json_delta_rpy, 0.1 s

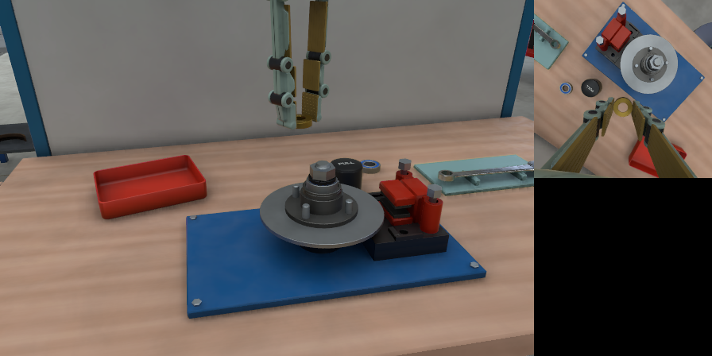R 776 -455 170, -2 1 -100, -53 85 2, 40. Camera 144 -305 372, 89 -14 -44, -16 -99 -3

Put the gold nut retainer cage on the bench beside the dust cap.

{"arm": {"position": {"x": 9.5, "y": 0.3, "z": -17.1}, "rotation": {"roll": 0.1, "pitch": 0.1, "yaw": -7.6}, "grip": 0.21}}
